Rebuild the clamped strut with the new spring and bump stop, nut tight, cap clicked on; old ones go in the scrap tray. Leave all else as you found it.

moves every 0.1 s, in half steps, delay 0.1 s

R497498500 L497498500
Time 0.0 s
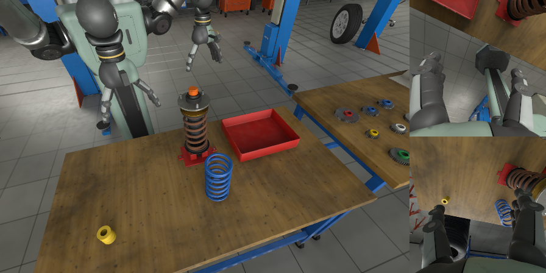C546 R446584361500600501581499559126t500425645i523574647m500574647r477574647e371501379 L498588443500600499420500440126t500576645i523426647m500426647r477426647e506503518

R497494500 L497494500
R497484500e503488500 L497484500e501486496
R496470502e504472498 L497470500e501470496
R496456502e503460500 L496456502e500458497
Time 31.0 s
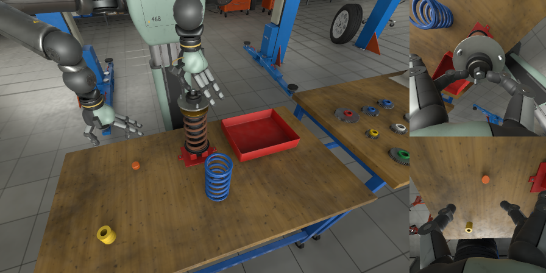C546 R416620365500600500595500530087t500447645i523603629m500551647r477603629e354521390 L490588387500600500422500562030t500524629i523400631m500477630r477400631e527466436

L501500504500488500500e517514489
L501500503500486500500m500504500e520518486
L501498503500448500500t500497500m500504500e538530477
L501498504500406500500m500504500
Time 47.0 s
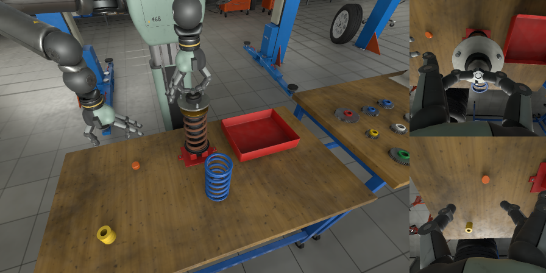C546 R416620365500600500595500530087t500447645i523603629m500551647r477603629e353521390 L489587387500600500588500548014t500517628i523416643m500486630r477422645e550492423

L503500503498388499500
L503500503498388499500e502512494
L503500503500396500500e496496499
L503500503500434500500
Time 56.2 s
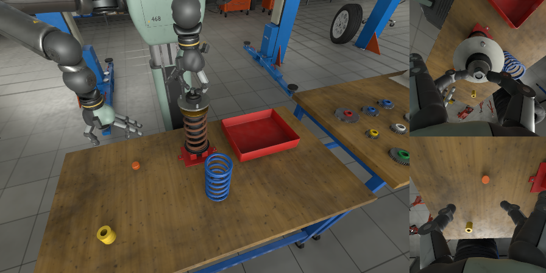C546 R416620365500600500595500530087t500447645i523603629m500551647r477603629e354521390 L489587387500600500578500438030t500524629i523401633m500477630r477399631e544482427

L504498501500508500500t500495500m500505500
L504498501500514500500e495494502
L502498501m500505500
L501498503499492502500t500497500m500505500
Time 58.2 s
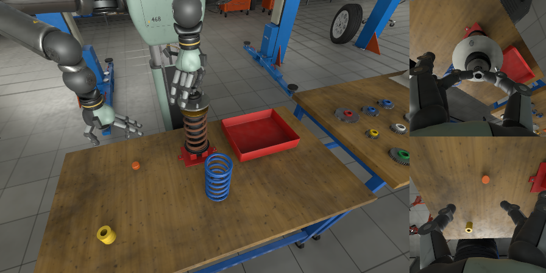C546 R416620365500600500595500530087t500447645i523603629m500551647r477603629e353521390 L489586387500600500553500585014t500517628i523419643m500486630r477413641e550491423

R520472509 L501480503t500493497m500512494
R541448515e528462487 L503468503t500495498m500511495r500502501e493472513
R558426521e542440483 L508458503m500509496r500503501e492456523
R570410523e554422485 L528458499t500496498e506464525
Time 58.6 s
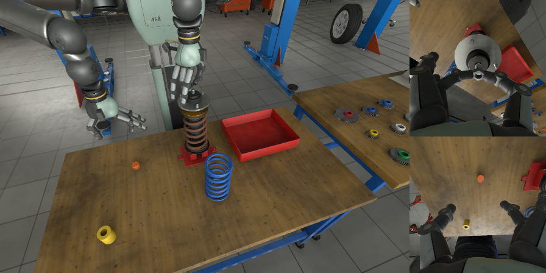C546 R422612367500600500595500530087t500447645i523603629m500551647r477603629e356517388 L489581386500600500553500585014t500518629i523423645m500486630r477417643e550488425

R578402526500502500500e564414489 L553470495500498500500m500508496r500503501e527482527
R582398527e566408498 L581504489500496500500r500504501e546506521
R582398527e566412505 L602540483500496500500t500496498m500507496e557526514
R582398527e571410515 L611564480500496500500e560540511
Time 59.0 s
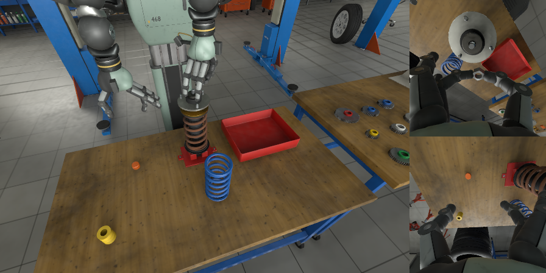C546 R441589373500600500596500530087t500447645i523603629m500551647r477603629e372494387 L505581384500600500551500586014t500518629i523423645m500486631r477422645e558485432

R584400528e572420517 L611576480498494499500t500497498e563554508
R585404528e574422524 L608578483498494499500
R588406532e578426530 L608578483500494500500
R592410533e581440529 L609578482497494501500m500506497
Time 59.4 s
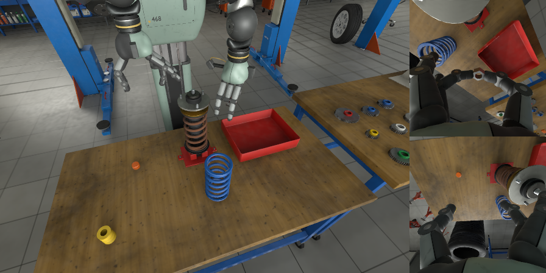C546 R459568378500600500595500530087t500447645i523603629m500551647r477603629e388476393 L529597379500600501548500588015t500518628i523423645m500486630r477423645e571496434

R597418533e586456522 L609580482496494501500
R601440532e590470515 L607578481494494500500e544564514
R599466533e593484512 L604578482494494500500e547580517
R584512528 L606580483495494502500
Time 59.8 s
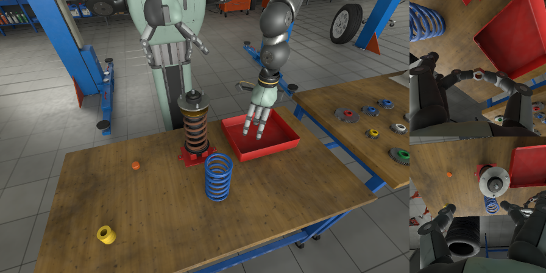C546 R478555384500600500595500530087t500447645i523603629m500551647r477603629e402469396 L550613375499600498544502590015t500518628i523423645m500486630r477423645e578505436

R565556521 L604580482493494502500e528570512
R538586513 L598584480493494502500e522572510
R514592507 L591590484493494502500
R501574504 L584598485494494500500
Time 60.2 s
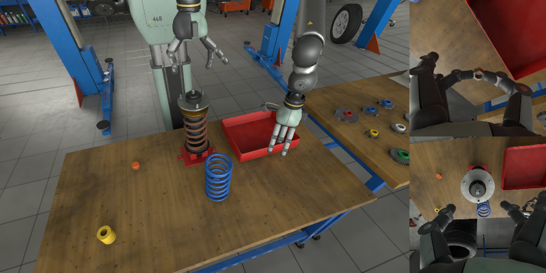C546 R491568388499600501595500530087t500447645i523603629m500551647r477603629e417474394 L573632371497600494540507592015t500518628i523423645m500486630r477423645e585521440

R497546501 L575606486494494500500e490590486
R495520502498500499500 L555612488496496501500
R497504503 L538612495497496501500
L517596495
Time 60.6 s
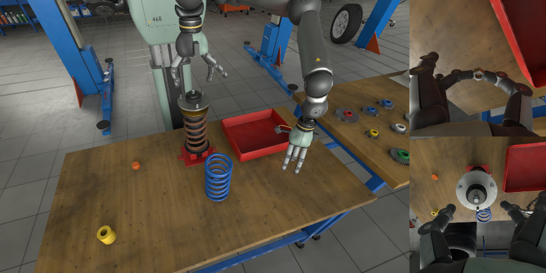C546 R491577389500600500595500530087t500447645i523603629m500551647r477603629e420479389 L589659368496600492536509593015t500518628i523423645m500486630r477423645e581544436

L501570498
L492542497
L494524500
L496510501
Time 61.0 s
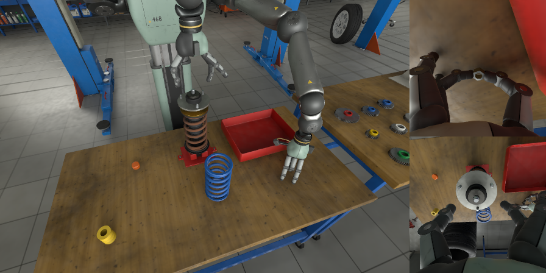C546 R491577388500600500595500530087t500447645i523603629m500551647r477603629e420479389 L590670367496600491535510593015t500518628i523422645m500486630r477422644e576552434

hold
L497504503
hold
hold
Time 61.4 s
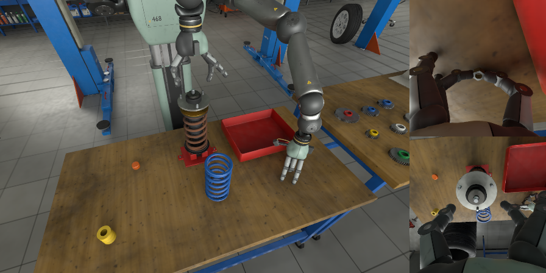C546 R491577389500600500595500530087t500447645i523603629m500551647r477603629e420480389 L590670367496599489535512593015t500518628i523421644m500486630r477421644e576553434

hold
R496500501
R494500500
hold
hold
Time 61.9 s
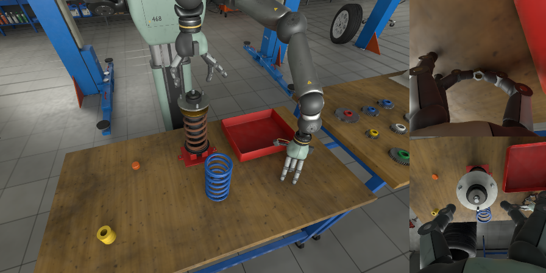C546 R491577388500600500595500530087t500447645i523603629m500551647r477603629e419480389 L590670367496599489535512593015t500518628i523421644m500486630r477421644e577553434

hold
R498512499t500505500m500498500 Lt500498499i500501501m500504498r500501501
R498528499t500509500m500495500 L496502505503502499500t500499500i500501500m500501500r500500501
R500546500t500511500m500491500 L497502503503500499500t500501500i500501500m500499500r500501500
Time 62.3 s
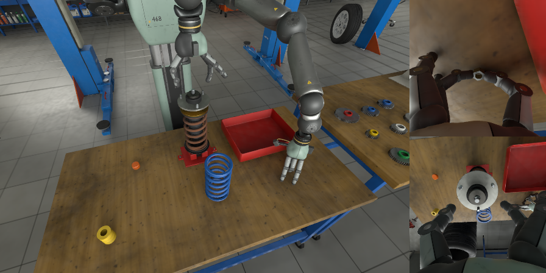C546 R490579388500600500595500530084t500449645i523603629m500551647r477603629e420481388 L590670367496599489536512593015t500519628i523421644m500486630r477421644e577553434

R500556500t500509500m500489500e516528485 L495500502i500501500r500501500
R498550499m500489500e513524488 Lt500501500r500501500
R497532501t500504500m500489500e508518490 Lt500502500m500499500
R497516501t500505500m500489500e504510495 Lt500505500i500498500m500495500r500498499
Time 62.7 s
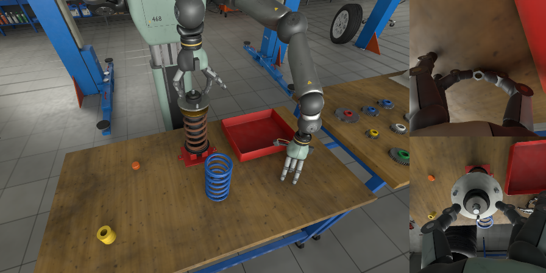C546 R491590388500600500595500530062t500459645i523603629m500539647r477603629e423486386 L590670367496599489536512593018t500520629i523421644m500485631r477420644e577553434

Rt500508500m500488500 L496496505t500509500i500492496m500490500r500490495
Rt500510500m500488500 L496484505t500510500i500486492m500489500r500484492
Rt500504499i500499501m500494498r500499501 L495466502503500499500t500511501i500480487m500488500r500484490
Rt500511498i500496504m500483495r500496504 L494434500505508498500t500511506i500487492m500489504r500488491
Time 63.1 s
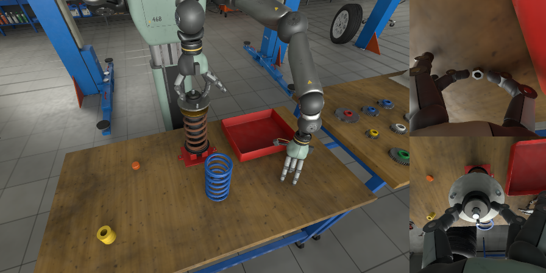C546 R491591388500600500595500530052t500462646i523603629m500531648r477603629e423486386 L590669367496599490535511593036t500528629i523410638m500475631r477407637e578551435

Rt500518496i500494505m500472490r500494505 L491406501508520494500t500512510i500492494m500489508r500496496
Rt500520495i500494505m500470489r500494505 L478384501508542494500t500511513i500497497m500489512r500496496
Rt500522495i500494505m500469489r500494505 L460378498508562494500t500510511m500489511
Ri500494505r500494505 L441380498508574494500t500510507i500497497m500490507
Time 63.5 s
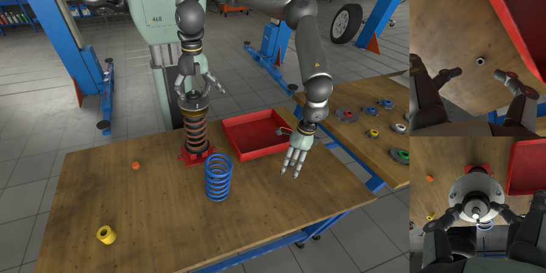C546 R491591388500600500596500530050t500463645i523597634m500530647r477597634e423486386 L587649367498600495556505583065t500542640i523400632m500460641r477404635e582534435

R497496503i500493505r500493505 L425390496508578494500t500510503m500490503e487434483
R497488503 L419406494505570498500t500511501m500490501
R497476501 L419422494503556499500t500512500m500489501
R497452501i500496502r500496502 L437448499502536501500t500512499m500489500
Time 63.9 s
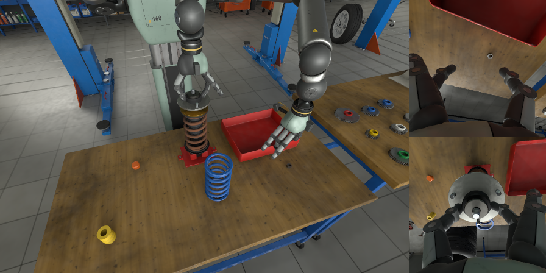C546 R491590388500600500595500530049t500463645i523590639m500530647r477590639e423486385 L574629366500600499588500548087t500553645i523400632m500449646r477404635e580524434

R497430503i500496503r500496503 L460468500502520501500t500512500m500489500
R497410503i500495503r500495503 L480484501t500512500i500496496m500489500
R496402501500502500500 L493494502500502500500t500510501m500489500
R488414492500506500500i500500499r500500499e479462529 Lt500507500
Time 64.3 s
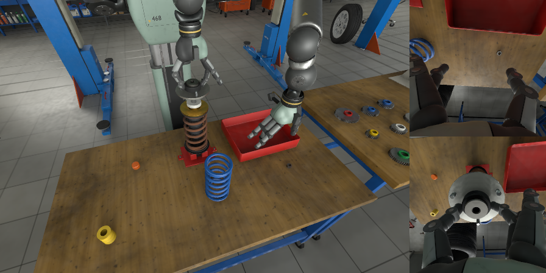C546 R490574388500600500595500530049t500463645i523585643m500530647r477585643e418477391 L564621366500600500595500530120t500570645i523400632m500432647r477404635e578518432

R479440482500506500500i500500499r500500499e475474521
R465474468500508500500i500498501r500498501e471492504
R450506455500510500500i500495502r500495502e465508490
R438536442500512500500e459524477
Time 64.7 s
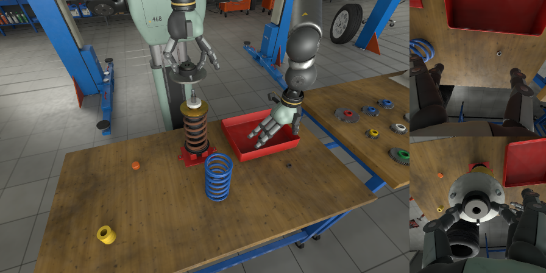C546 R485565382500600500597500524049t500463645i523583643m500530647r477583643e411474392 L565621366500600500595500530126t500575645i523400632m500427647r477404635e578519432

R432558435500514500500e458536470
R430576435500516500500i500498501r500498501e459546466
R431586437500518500500e463552466
R439594444498520499500e470558466
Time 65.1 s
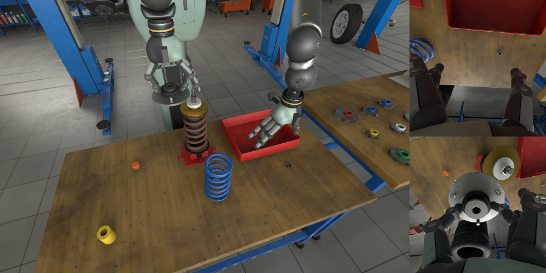C546 R471579368500600501599500514049t500463645i523579645m500530647r477579645e401483386 L564621365500600500595500530126t500575645i523400632m500427647r477404635e578519432

R444600448498522499500e478562467
R452608455500522500500e491568467
R460612462500520500500e489582464 L499498502
R466618471498520499500e489596464
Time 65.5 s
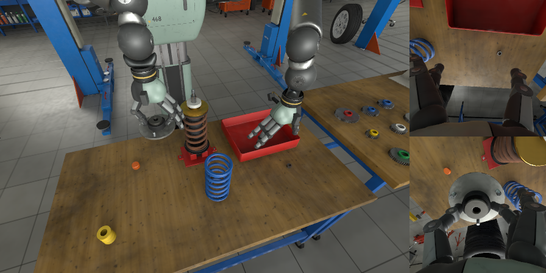C546 R461599358500600501600500499049t500463645i523578645m500530647r477578645e398493380 L564621365500600500595500530126t500575645i523400632m500427647r477404635e578518433

R471618475497520501500
R477622481497518501500
R484622486498518499500e507602481
R488624492498516499500e509604486
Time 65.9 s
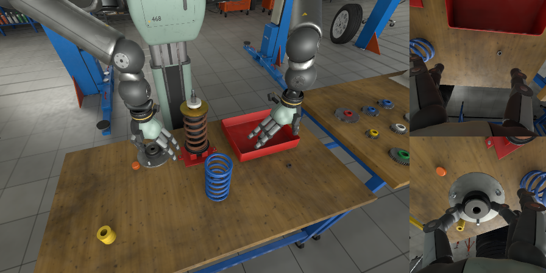C546 R455629351499600500599501483049t500463645i523578645m500530647r477578645e397519373 L564621365500600500595500530126t500575645i523400632m500427647r477404635e578518432

R489622494498516499500e520592492
R495606496499512497500e525574496
R498588499499508497500e526564499
R501566503498504499500e514564503
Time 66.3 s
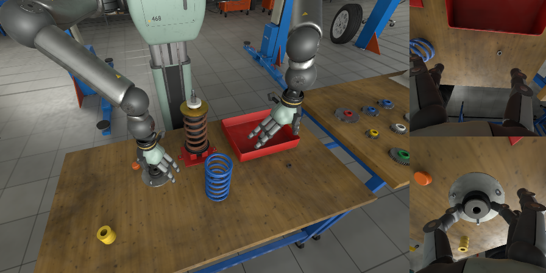C546 R453652350500600500596500473049t500463645i523578645m500530647r477578645e399532372 L564621365500600500595500530126t500575645i523400632m500427647r477404635e578518432

R501546503e507554505
R499528502
R499516502
hold
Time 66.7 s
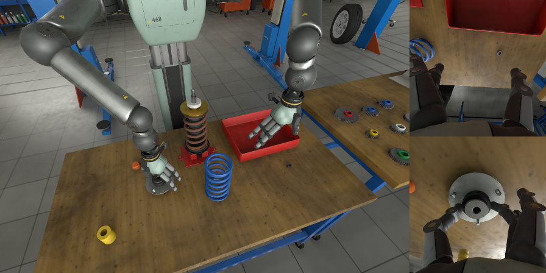C546 R453664350500600500596500471049t500463645i523578645m500530647r477578645e401543373 L564621365500600500595500530126t500575645i523400632m500427647r477404635e578519433

R499498502
hold
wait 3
L497498503
R501496503
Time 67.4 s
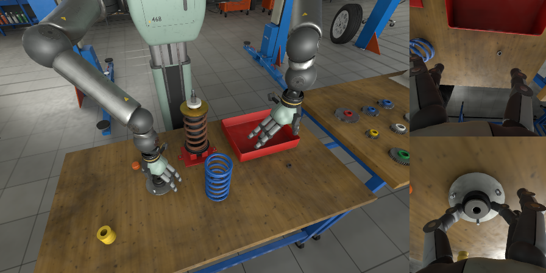C546 R453665350500600500596500471049t500463645i523578645m500530647r477578645e401544373 L564621365500600500595500530126t500575645i523400632m500427647r477404635e578519433

hold
L497498501
hold
hold
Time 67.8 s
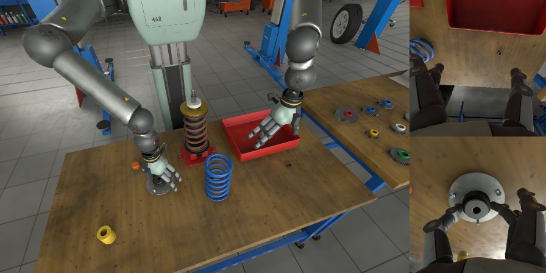C546 R453665350500600500596500471050t500463645i523578645m500531647r477578645e402544373 L564621365500600500595500530126t500575645i523400632m500427647r477404635e578519432

R499498502t500511498m500484496
Rt500499500m500499500
Rm500501500
hold
Rt500499500m500501500
R499496502500498500500
R499484502t500496500i500502499m500505500r500502499
R497468501t500492500i500512493m500510500r500512493
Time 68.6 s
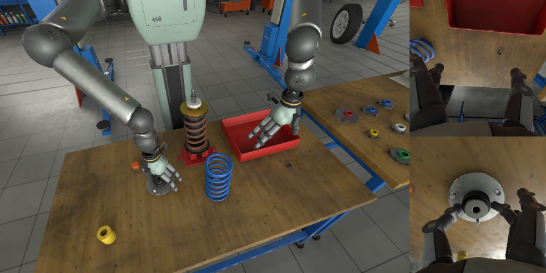C546 R453664350500600500596500472056t500460645i523578645m500534647r477578645e401543373 L564621365500600500595500530126t500575645i523400632m500427647r477404635e578519432

R497442501500498500500t500489500i500517491m500512500r500517491
R499418504502496501500t500489500i500516490m500512500r500516490
R502396505500492500500t500489500i500512491m500512500r500512491e482436498
R504382508500488500500t500489500i500505496m500512500r500505496e483422500
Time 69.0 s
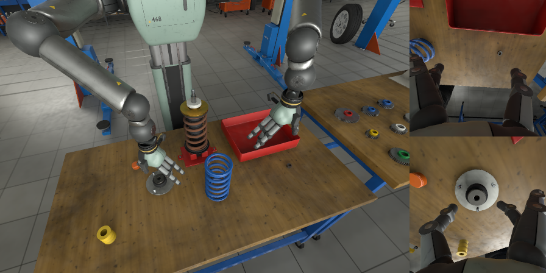C546 R453648350500600500597500476082t500448645i523595636m500548647r477595636e396532372 L564621365500600500595500530126t500575645i523400632m500427647r477404635e578519432

R507372511502486501500t500488499m500512499
R512372515502484501500t500488499m500511499
R516374521502482501500t500487500i500504496m500511500r500504496
R521376525502480501500t500489501i500504496m500511500r500504496e506426513
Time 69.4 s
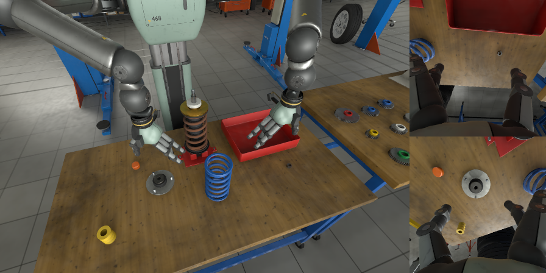C546 R456621353501600500599499487110t500435645i523599632m500562647r477599632e392516374 L564621365500600500595500530126t500575645i523400632m500427647r477404635e578518432

R528376529500480500500t500490500m500511500
R532382535500480500500i500502498r500502498e520420520
R538388541501480503500m500504500e532416524
R546388548501480503500e540410531
